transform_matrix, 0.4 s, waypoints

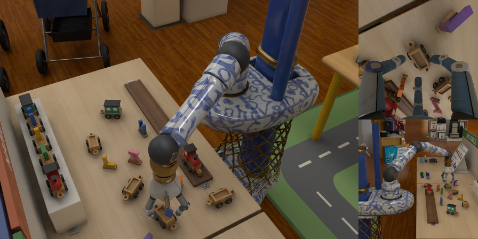R 524 373 880, 0 -1 -100, 64 -77 1, 62, tips 0 -39 147, 34 20 147, -34 19 147. Base. Camera 765 905 1796, -34 -63 -70, -88 47 0
matrix: 0.768 0.640 0.003 0.524 0.640 -0.768 -0.007 0.373 -0.002 0.007 -1.000 0.880; gripper: 0.062; thumb: 0.000 -0.039 0.147; index: 0.034 0.020 0.147; middle: -0.034 0.019 0.147
base: 0.000 0.000 0.000

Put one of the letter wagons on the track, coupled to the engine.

matrix: 0.767 0.641 0.003 0.522 0.641 -0.767 -0.007 0.372 -0.002 0.007 -1.000 0.859; gripper: 0.044; thumb: 0.000 -0.028 0.147; index: 0.025 0.015 0.147; middle: -0.024 0.014 0.147
